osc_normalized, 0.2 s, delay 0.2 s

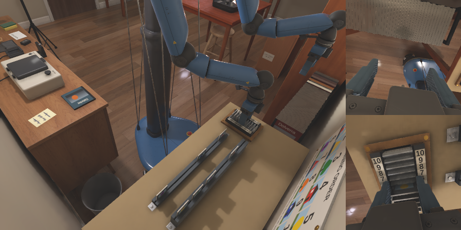R 451 15 48, 0 1 -100, 0 -100 -1, 49. L 528 366 205, 0 0 -100, 0 -100 0, 94. Base. Camera 626 -699 739, -44 52 -73, 72 69 5

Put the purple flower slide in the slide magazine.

[0.000, 0.000, 0.000, 0.000, 0.000, 0.000, -0.32, 0.000, 0.000, 0.000, 0.000, 0.000, 0.000, -1.00, 0.000, 0.000, 0.000]
